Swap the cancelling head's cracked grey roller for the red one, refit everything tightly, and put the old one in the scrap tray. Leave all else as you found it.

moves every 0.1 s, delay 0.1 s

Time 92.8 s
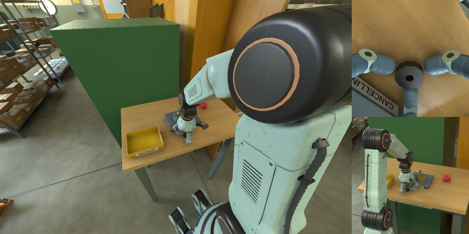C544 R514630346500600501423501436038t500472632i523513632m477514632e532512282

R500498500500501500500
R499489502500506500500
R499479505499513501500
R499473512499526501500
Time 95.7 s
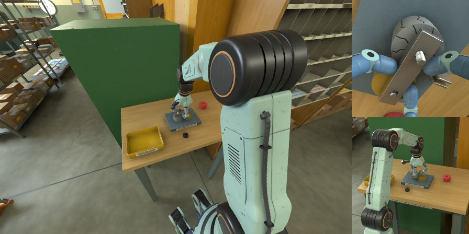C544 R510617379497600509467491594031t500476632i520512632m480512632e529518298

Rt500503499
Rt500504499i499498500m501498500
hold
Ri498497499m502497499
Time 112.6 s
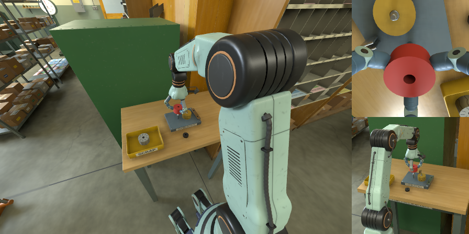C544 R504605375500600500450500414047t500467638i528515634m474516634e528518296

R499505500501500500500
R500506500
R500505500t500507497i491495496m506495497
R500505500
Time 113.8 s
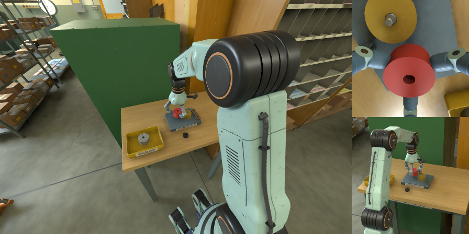C544 R503613375501600502450503414047t500467638i527516634m473515634e527519297

R500505499
R500505500
R500505500501500499500
R500505500
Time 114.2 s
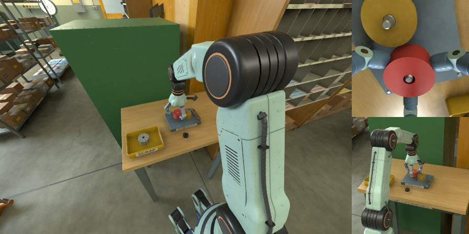C544 R503615375501600503450503414047t500467638i527516634m473516634e527519297

R500505499
R500506500
R500506500
R500505500501500500500
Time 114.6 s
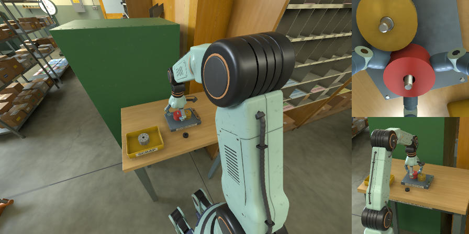C544 R503618375502600504450504414047t500467638i527515634m473516634e526519298

R500505499
R500505499
R499505500
hold
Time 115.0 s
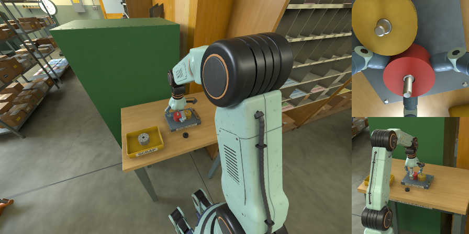C544 R503620375502600504450505414047t500467638i527515634m473515634e526520298

Ri493497498
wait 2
Rt500505499i495498499m504498499
Rt500501500i499499500m501499500
Rt500498502i501501502m499501500
Rt500496504i503502505m497502501
Rt500495505i504502506m496503502
R500501500
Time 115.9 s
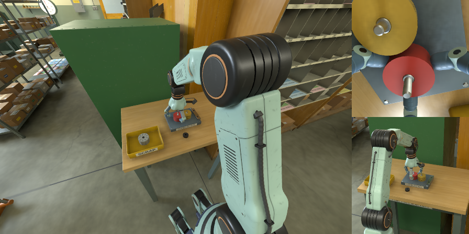C544 R503620375502600504450505414051t500464640i529516636m472516634e526520299

Rt500500499i501501501m495503505
Rt500502497i501501500m497501504
Rt500501496
Rt500499498
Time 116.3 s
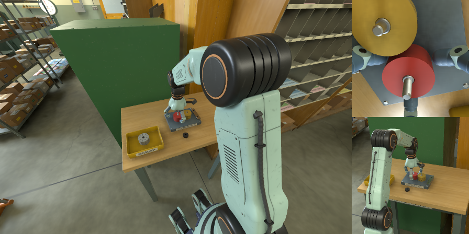C544 R503621375502600504450505414059t500462642i532518640m467520639e526520299

R500498500
R500492500
R501486500500501500500
R503479501500505500500
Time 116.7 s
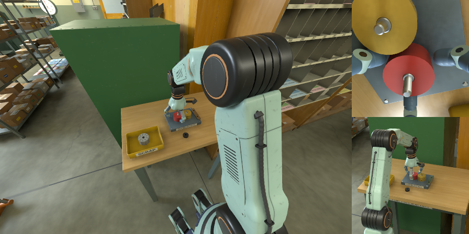C544 R503619375502600504450505414060t500462640i533518640m467519639e526519298

R510477504498511501500
R524483509497519502500
R537493514496528503500
R546502517496535505500
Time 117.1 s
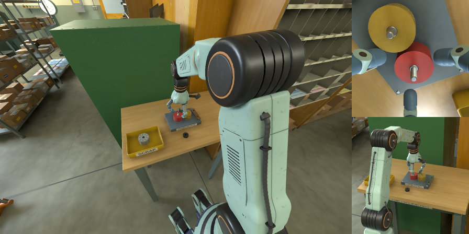C544 R508611377501600502436502423060t500462640i533519640m467519639e529518297

R546508516496535505500
R537512512497527504500
R524514509499518503500
R512517504500509501500
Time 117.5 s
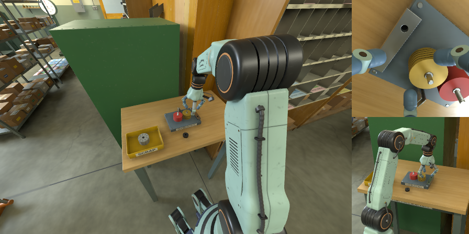C544 R526613383493600497408493462060t500462640i533519640m467519639e534521304

R504515501500503500500
R500508500
hold
hold
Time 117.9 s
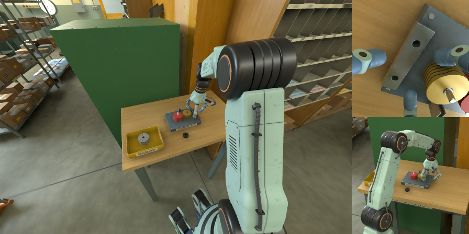C544 R529619384492600498405492470060t500462640i533519640m467519639e535523306

R500502500t500502499i497499496m503498496
R500505500t500505495i496498494m505497494
R500506500499499501500t500505494
R500505500i497498496m504498496
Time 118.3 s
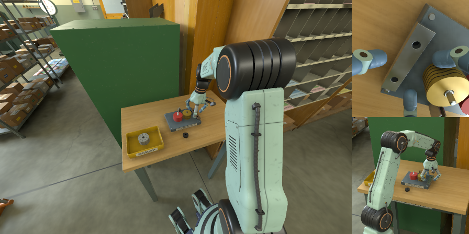C544 R529620384492600498405492469054t500464638i530517637m470517636e535523307

R500505501i497498498
R500505500t500501499m502499499
R500506500t500502499
R500506500t500502501i498499499m501499500
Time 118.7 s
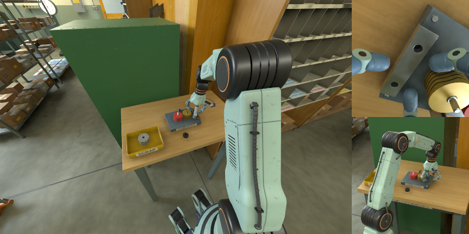C544 R529622384491600497406491469047t500467633i526515633m473515633e535524308

R500507500t500502501i495497498m505497498
R500507500t500500501i499499499m501499499
Rt500503498i496498498m504498498
Rt500501499i503502502m497502502
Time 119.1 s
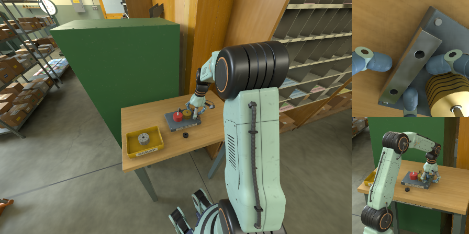C544 R529625384491600497406491469040t500469634i523513631m476513631e535524309

Ri504502502
Ri505503503m496503503
Rt500506500i498499502m502499502
hold
Rt500506500m503498501
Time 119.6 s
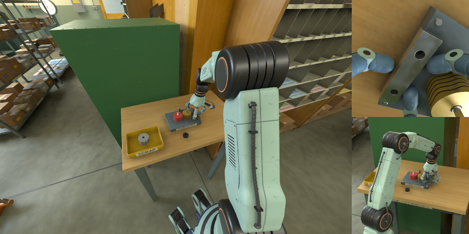C544 R529625384491600497406490469038t500473633i524514632m476514632e535524309

Rt500504500i496498501m504498501
R500503500t500498500i496498501m504498501
Ri500500501m504498500
Rm504497500
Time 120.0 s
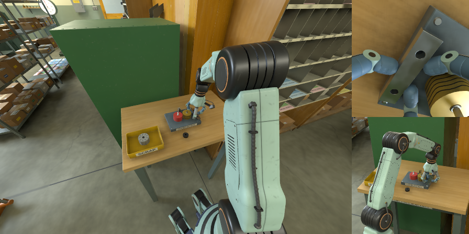C544 R529625384491600497406490469031t500475633i520512632m480512632e535524309

Ri502501500m504497500
hold
Rt500503499i498499500m501499500
Rt500505497i495497498m502498498
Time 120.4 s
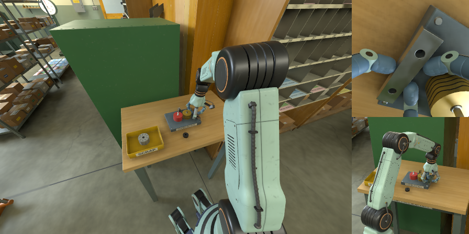C544 R529625384491600497406491469030t500474633i521512631m484510631e535524309

Rt500506497i493496497m503497497
Ri495497498
Rt500505499m504497499
Ri498497500
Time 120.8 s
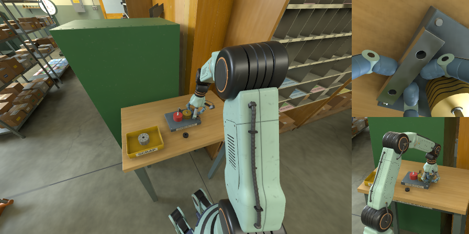C544 R529625384491600497406491469025t500476632i516511630m485510630e535524309

Rt500505498i499497500
Rm502497499
R500499500500501500500
R500492500500504500500
R499483499500510499500
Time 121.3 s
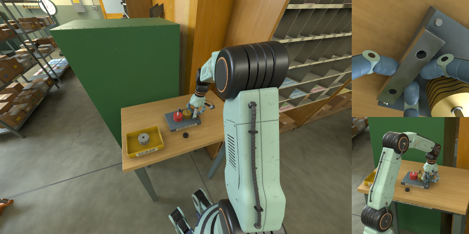C544 R529625384491600497405491470024t500476632i516511631m486510631e535524308

R496476499501523499500
R493473498501535499500
R489476497500540498500
R484481496499541498500
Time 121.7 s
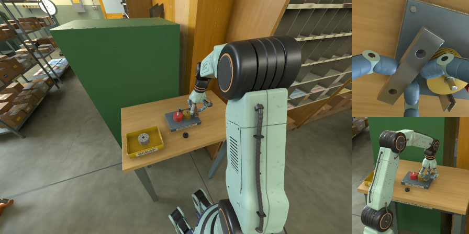C544 R528616384492600501400492501024t500476632i516511631m486510631e535521304

R481486496499542499500i499496499m501496499
R479489495499542499500
R477492494499542499500
R476494494499541499500
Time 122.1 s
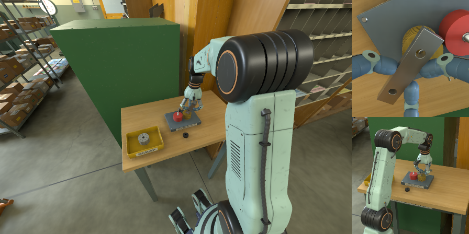C544 R520610382496600503420495559024t500476632i516510631m486509631e532519299

R478499495498537499500
R482503496498531500500
R489504498499518500500
R497501499500506500500
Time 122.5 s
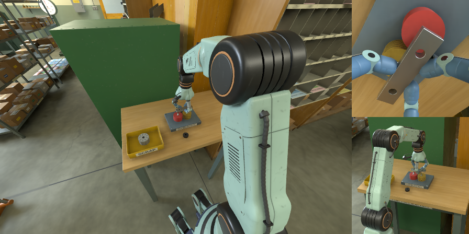C544 R511609380499600502462498593024t500476632i516510631m486509631e529519298

hold
hold
R500500500
R500502500501499501500t500506497m500495499
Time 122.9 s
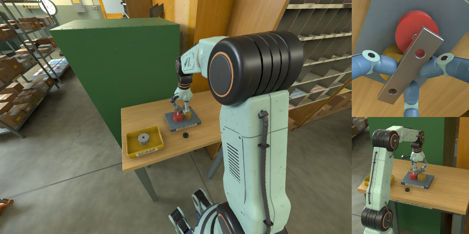C544 R510609379500600502468498595024t500476632i516510631m486509631e529519298

R500504500501498502500
R500505499501498502500
R500505500
R500505500
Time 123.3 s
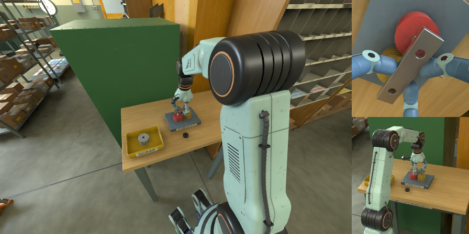C544 R510611379497600504466495594024t500476633i516510631m486509631e529519298

R500506500
R500506500
R500505500
R500505499
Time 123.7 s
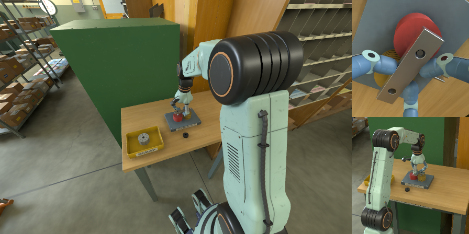C544 R510614379497600504466495594024t500476633i516510631m486509631e529519299

R500506499
R500506500
R500505500
hold
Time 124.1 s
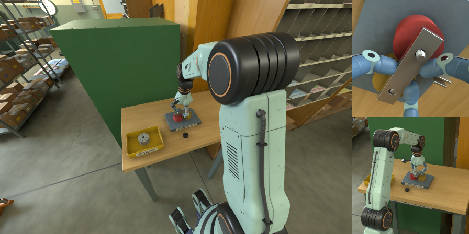C544 R510616379497600504465495594024t500476633i516510631m486509631e529520300

hold
Rt500504498i500498499m501496498
R500500500t500501500i500499500m500499500
R500494500500499500500t500499500i501500500m499500500
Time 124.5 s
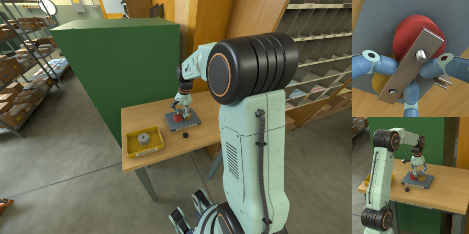C544 R510616379497600504465496594024t500476632i516510631m486509631e529520300

R501488498500496500500t500497500i503501500m497501500
R501482492500484500500t500495499i505502500m495502500
R502480484500471500500t500493499i509504500m489505500
R503489477500461499500t500497500i508503501m490505501
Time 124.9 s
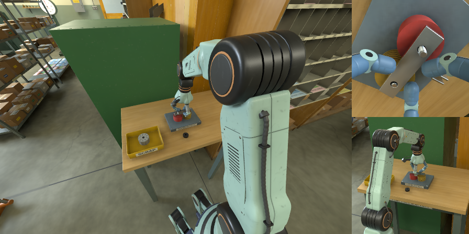C544 R510611377497600503450496587032t500472632i520512631m482511631e530517295

R504500471499455499500i505502501m493503501
R503508470499453499500i502501501
R503512471500453498500
R503514472500453498500
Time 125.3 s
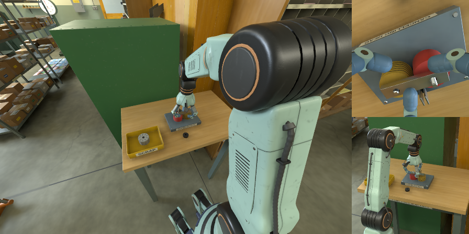C544 R512611366497600501411497545044t500470632i526515632m474515632e531514289

R502514473500454499500
R503516473500454499500
R503517472500455499500
R502518476501460499500
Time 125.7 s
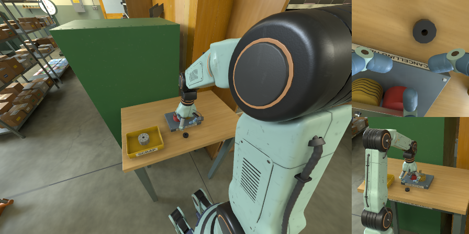C544 R513617354499600500403499477044t500470632i526515633m474515632e532512282

R502517482501468499500
R501510490500483499500
hold
R500500500500499500500
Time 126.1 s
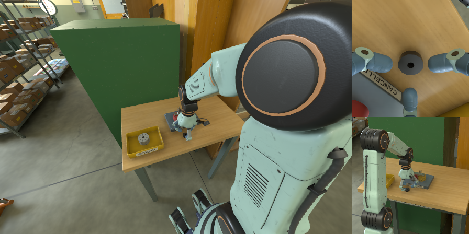C544 R514624346500600500423500436044t500470632i526515633m474515632e533511279

hold
hold
R500508501
R501515501499501500500
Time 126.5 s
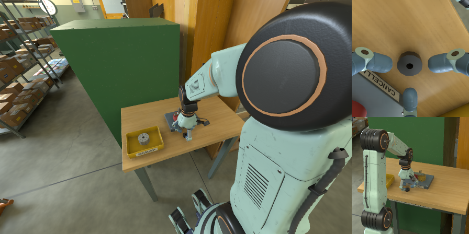C544 R514624346500600500424500435044t500470632i526515633m474515632e533511279

R501514500
R500510500
R500505500
R500502500
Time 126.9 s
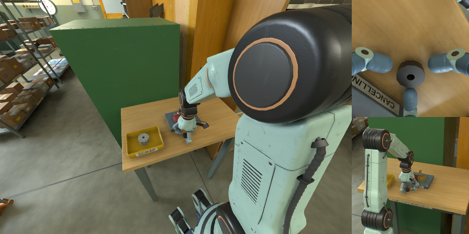C544 R514630346500600499423500436044t500470632i526515633m474515632e532512283

hold
hold
Rt500503500i496498500m504498500
hold
Rt500506500i496497500m504498500
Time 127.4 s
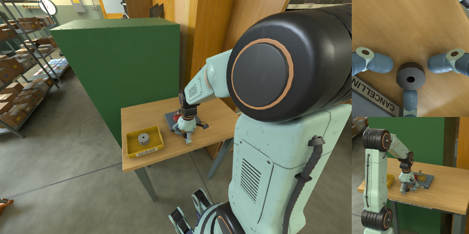C544 R514630346500600499423500436041t500471632i524514633m475514632e532512283

Ri496497500m504498500
Rt500504500i496497500m504498500
Rt500503500i496498500m504498500
Rt500503500i495498500m504498500
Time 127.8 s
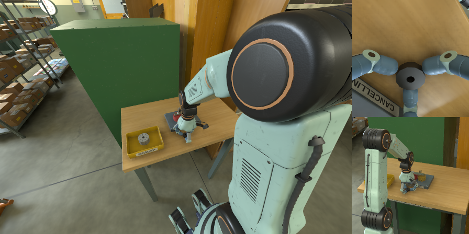C544 R514630346500600499423500436030t500476632i520511633m480512632e532512283

Rt500503500i499500500m499500500
Rt500500499i497499498m503498498
Rt500503497i493496495m507496495
Rt500506496i489493493m512494493
hold
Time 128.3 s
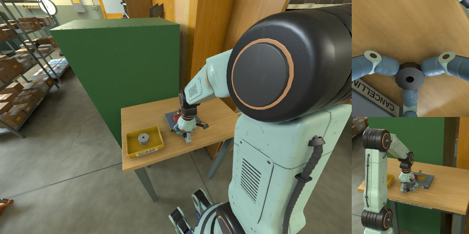C544 R514630346500600499423500436027t500478632i518510632m481511632e532512283

R500499500i490495494m510495495
R500492500500497500500
R499482502500492500500
R497470508501483500500
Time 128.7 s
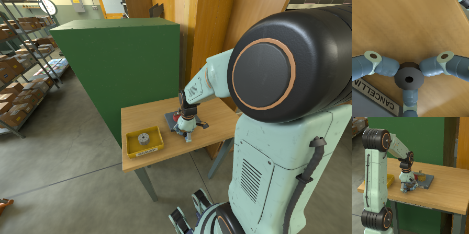C544 R514629346500600499424499435026t500478632i518509632m482510631e532512282

R494462516501474500500
R489463530500467500500
R485470542500463500500
R483481547500464500500
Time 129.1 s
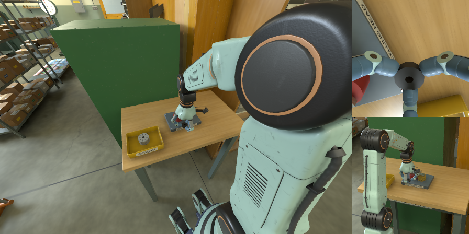C544 R511614354500600500452500412026t500478632i518509632m482510632e532511281

R483488546500467500500
R487497536500476500500
R492503523501485500500
R496504511501493500500
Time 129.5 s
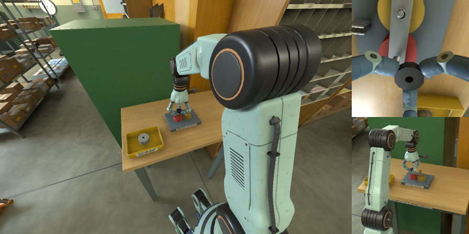C544 R504608373500600499500499400026t500478632i518509632m482510632e528518296

hold
hold
R500500499501500501500
hold
